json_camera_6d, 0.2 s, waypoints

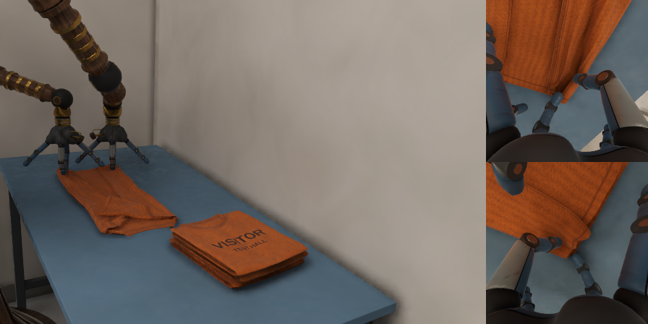R -570 12 2085, -6 97 24, -22 -25 94, 35, tips 0 -27 179, 146 0 158, 0 27 179, -146 0 158. L -726 24 1933, -7 96 29, 19 30 -94, 38, tips 0 30 180, 146 0 157, -1 -27 179, -146 0 158. Base. Camera 1489, 7 -95 -30
{"right": {"position": [-0.570, 0.012, 2.085], "rotation": [-0.974, -0.003, -0.226, -0.218, -0.252, 0.943], "gripper": 0.035, "thumb": [0.000, -0.027, 0.179], "index": [0.146, 0.000, 0.158], "middle": [0.000, 0.027, 0.179], "ring": [-0.146, 0.000, 0.158]}, "left": {"position": [-0.726, 0.024, 1.933], "rotation": [0.979, 0.012, 0.204, 0.191, 0.296, -0.936], "gripper": 0.038, "thumb": [0.000, 0.030, 0.180], "index": [0.146, 0.000, 0.157], "middle": [-0.001, -0.027, 0.179], "ring": [-0.146, 0.000, 0.158]}, "base": [0.000, 0.000, 0.000]}

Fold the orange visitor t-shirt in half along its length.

{"right": {"position": [-0.571, 0.015, 2.085], "rotation": [-0.974, -0.003, -0.225, -0.217, -0.259, 0.941], "gripper": 0.038, "thumb": [0.000, -0.030, 0.180], "index": [0.146, 0.000, 0.158], "middle": [0.000, 0.027, 0.179], "ring": [-0.146, 0.000, 0.157]}, "left": {"position": [-0.729, 0.017, 1.938], "rotation": [0.977, 0.010, 0.213, 0.202, 0.277, -0.939], "gripper": 0.035, "thumb": [0.000, 0.028, 0.179], "index": [0.146, 0.000, 0.158], "middle": [-0.001, -0.027, 0.179], "ring": [-0.146, 0.000, 0.158]}, "base": [0.000, 0.000, 0.000]}
